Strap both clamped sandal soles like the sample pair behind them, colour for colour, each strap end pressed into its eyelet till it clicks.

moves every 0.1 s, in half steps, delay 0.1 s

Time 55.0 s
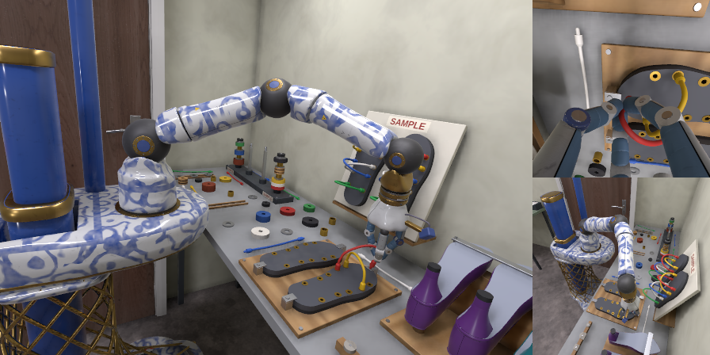C517 R573592404503599513400504495000t500494648i509506648m493502647e505510441

R471512459490504526500
R483522473492502519500
R490518488
R496508495498500504500
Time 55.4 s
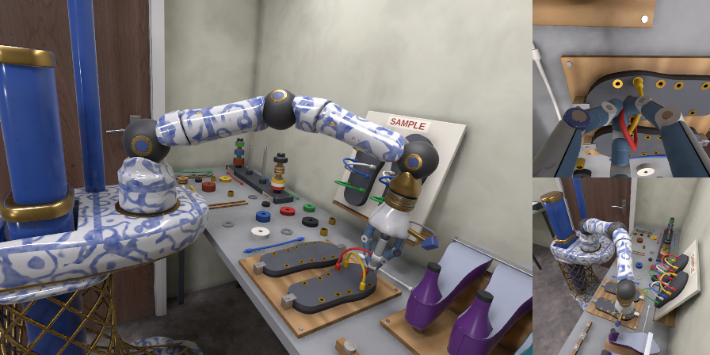C517 R567594396487599507401487498000t500494648i509506648m493502647e508517436

hold
hold
R503500500501500486500e494484521
R506500501501500473500
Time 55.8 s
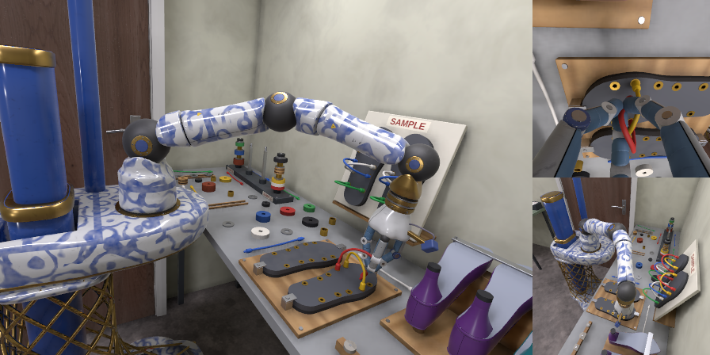C517 R567595396487599507401487498000t500494648i509506648m493502647e508518435

R506498501502500467500
R504500499502500467500
R506500498503500466500
R504500499502498467500
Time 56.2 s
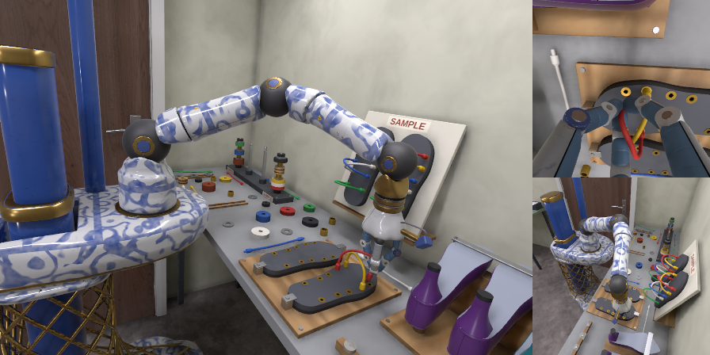C517 R569595396510599509401510498000t500494648i509506648m493502647e505510441

R502500499499500480500
R500500500499500493500
hold
hold
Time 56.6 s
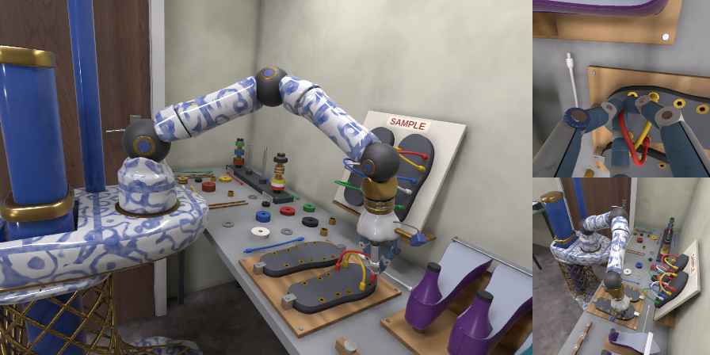C517 R570595396522597509402522497000t500494648i509506648m493502647e502504443

hold
R497504500502500499500
R496508501
R497510503503500500500
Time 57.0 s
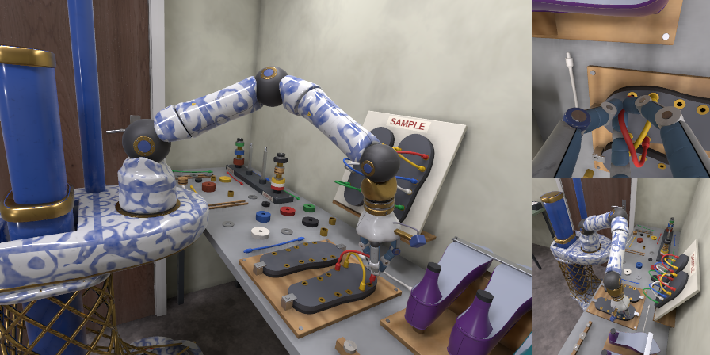C517 R570595396522597510403522498000t500494648i509506648m493502647e502504442

R498510504
R498512504
R498512504
R500516503
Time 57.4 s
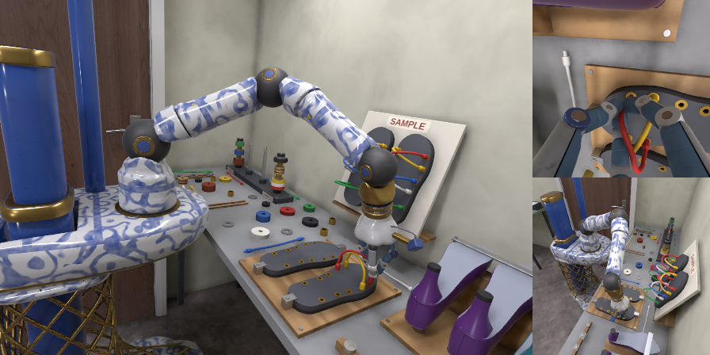C517 R569597397522597511403522498000t500494648i509506647m493502647e502504442

R500520500
R500518500500500513500t500538469
R498514501502500527500
R501514502502500534500
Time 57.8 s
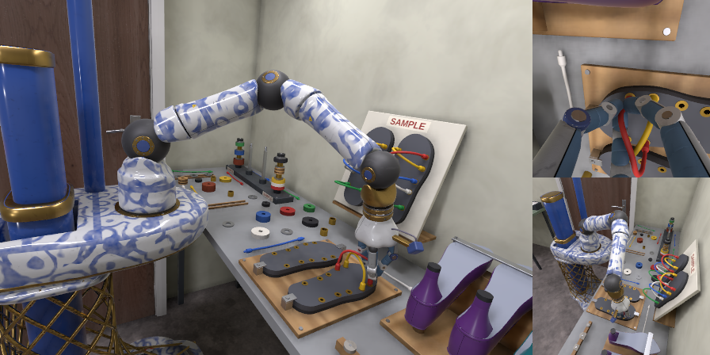C517 R569599397517598511402517498000t500494647i509506647m493502647e503506442

R500514500503500532500
R499514498501500520500
hold
R497512500500500503500
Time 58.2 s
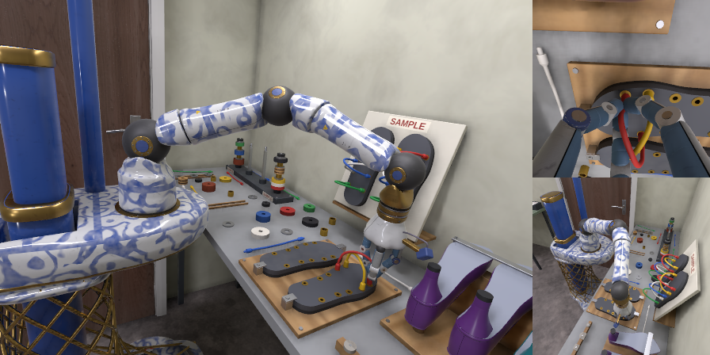C517 R569599397500599512400500498000t500494647i509506647m493502647e507514437

hold
hold
R494510499t500537470i457475454m541478455
R493510498t500529478i464479467m534482468
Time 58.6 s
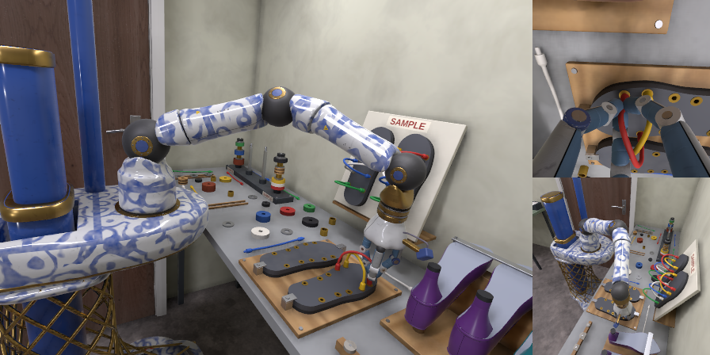C517 R569599397499599512400499498000t500494647i509506647m493502647e507515437

R493510498t500512492i482489488m516492489
R496512498t500498498i497498498m501501498
R497516500t500497499i499500499m499503500
R500520500m499505500
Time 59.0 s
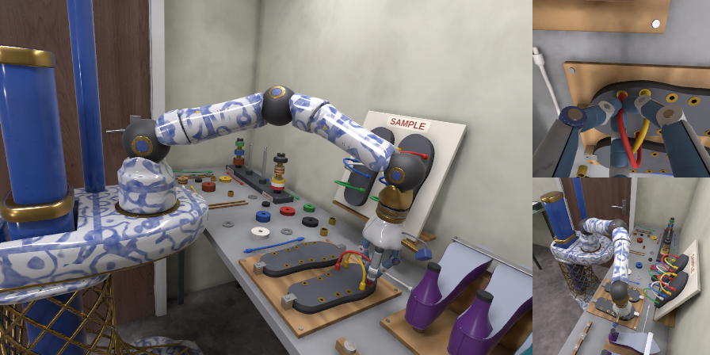C517 R568600396499599512400499498003t500491647i510504646m492501646e507514437

R498522501i498501500m500506501
R500522500m499507503
R499524498t500504498i495499498m501504501
R499528498t500508496i489495494m507500498
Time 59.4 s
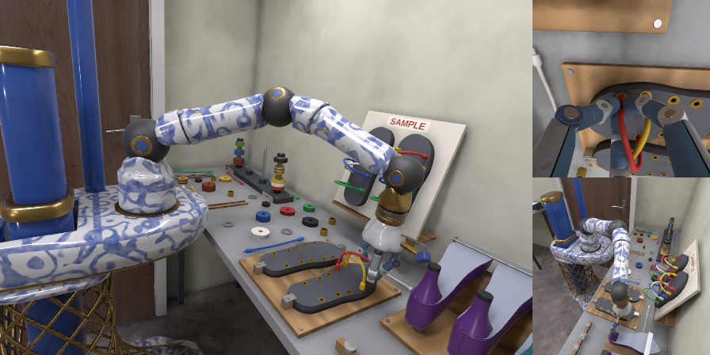C517 R568601397499599512400499498003t500490647i510505647m493501643e507515437

Rt500513493i483492490m512497495
R499524498t500510495i486494492m510499497
Rt500505497i491498496m505502501
Rt500504498i493499497m503503502
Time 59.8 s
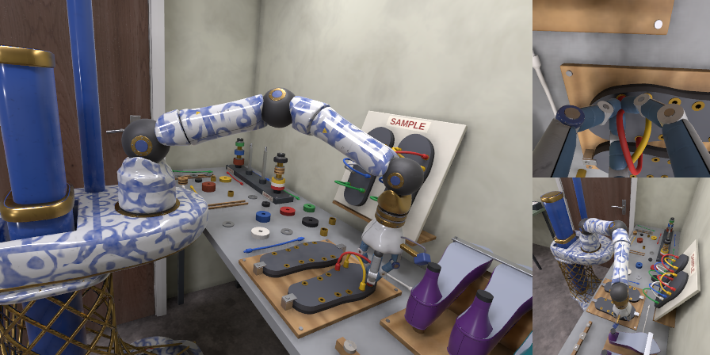C517 R568602397499599512400500498001t500492646i510503645m493499641e508516437

R497520500m503502502
R497510500t500501499i496501499m500504504
R499494498500500500500t500495500i502504500m494507505
R497468500t500491501i505507502m490509506
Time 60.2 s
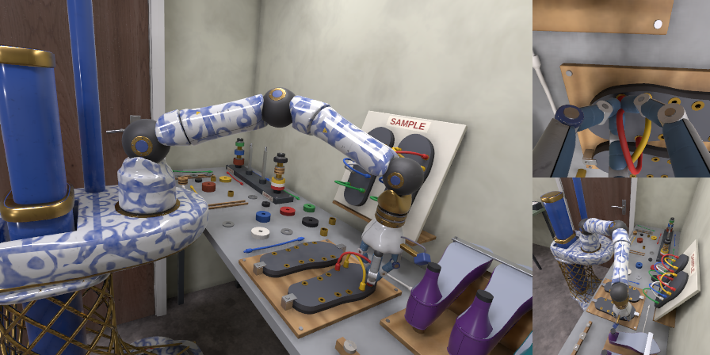C517 R568602397499599512400500498002t500490646i510503645m493498641e507516437

R494442502i505506501m489510506
R488422510499494498500m494508503e482458520
R478420521499486498500m498504501
R472438528493470495500m500502500
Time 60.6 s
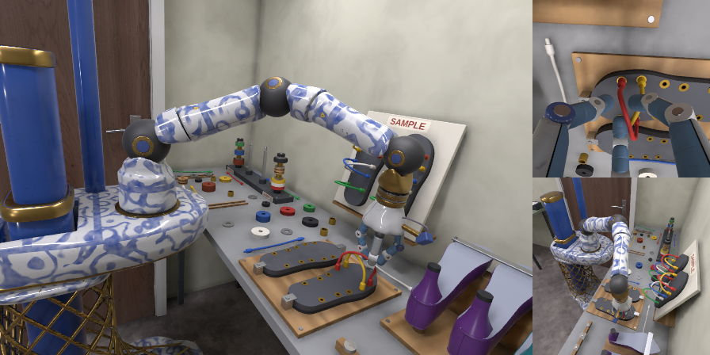C517 R566589398500599512400501495020t500482647i515509647m484509647e505509439

R468460531491454492500
R464476535489444493500
R461482537489444493500
R456486541488444495500
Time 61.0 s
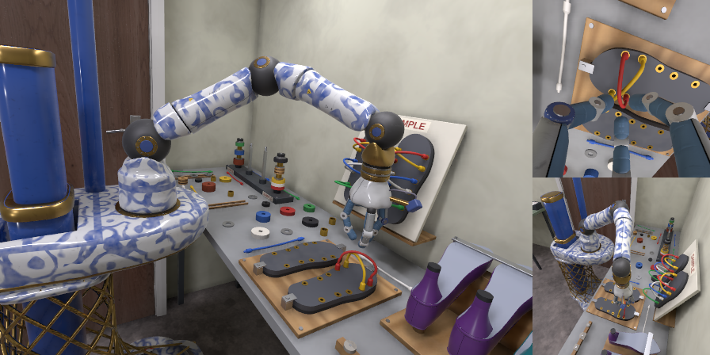C517 R559581404503600506407505463021t500482647i516509647m484510647e497498448

R453490546488442495500
R448494550486442496500
R446494551486444496500
R443496554486444499500e434458539
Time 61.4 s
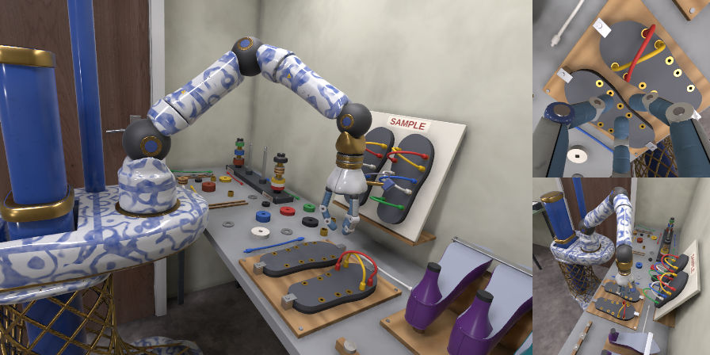C517 R549580414506600498431503428021t500482647i516509647m484510647e485486457

R442498555484444500500
R439498558484444500500
R436498560486444501500
R433498563484444503500
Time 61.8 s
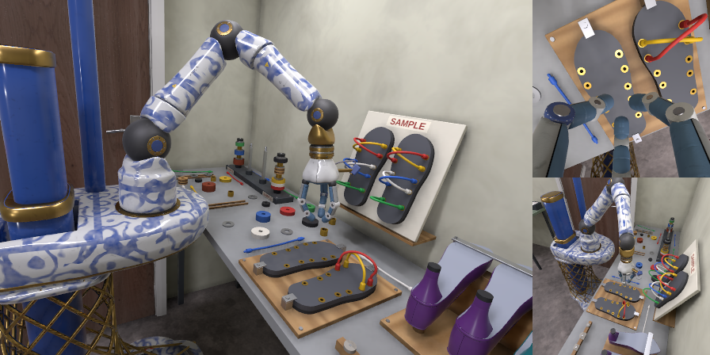C517 R537579426510599491465495407021t500482647i516509647m484510647e470477463

R431500567483444504500
R429500568483446504500
R426500568482446507500
R423500570482444507500
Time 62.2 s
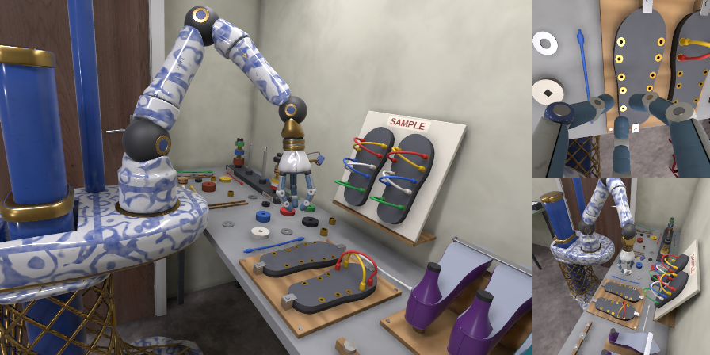C517 R523579439514598484505483402021t500482647i516509647m484510647e453470466

R423500573481444508500
R423500573481446508500
R423500576480446511500
R423502573480446511500
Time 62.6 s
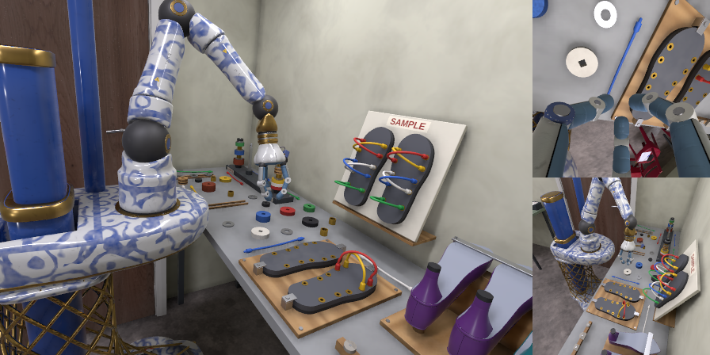C517 R507579454517596476543471415021t500482647i516509647m484510647e436466466

R423502573480446511500
R421500575480448514500
R421500575479448515500
R425502572479448515500
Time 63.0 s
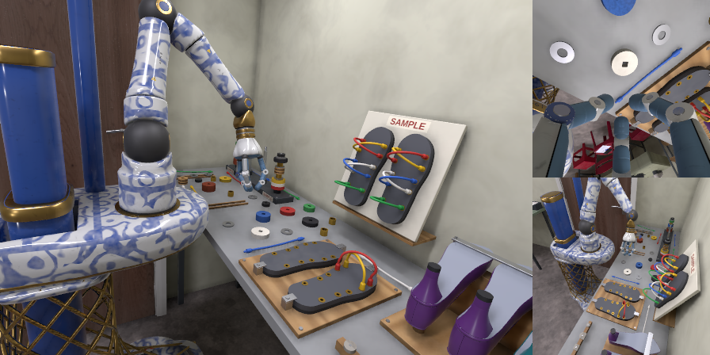C517 R491579469520593469574465442021t500482647i516509647m484510647e423466466

R425502569479448515500
R426500568478448518500
R431500567478450518500
R432502566477450519500
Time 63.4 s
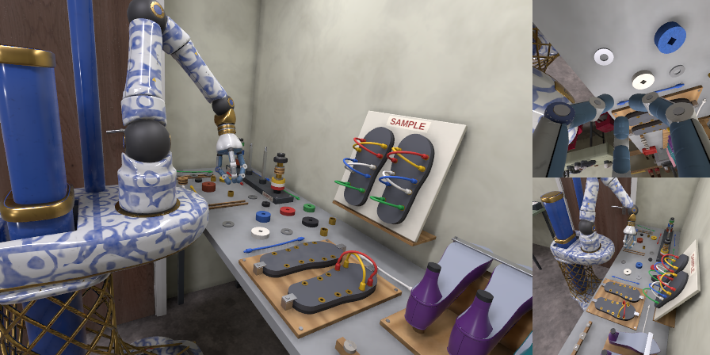C517 R476579483523590462593468480021t500482647i516509647m484510647e416468468

R433502563477450519500e474520529
R437502559476452522500e477520529
R440502557475452523500
R443502554475452523500
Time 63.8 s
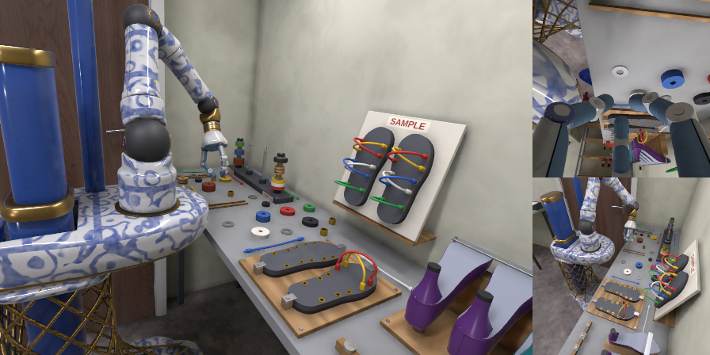C517 R463579496526586456596481519021t500482647i516509647m484510647e410471473

R445502553475452523500
R447504549475454523500
R451506548473454524500
R453506544473454527500
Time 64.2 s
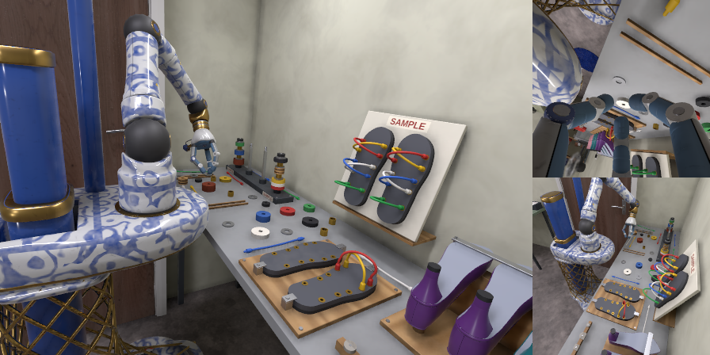C517 R452579506529581450585502553021t500482647i516509647m484510647e407476479

R456506541473456527500
R459510539473456527500
R462512536473458527500
R466512531473458527500
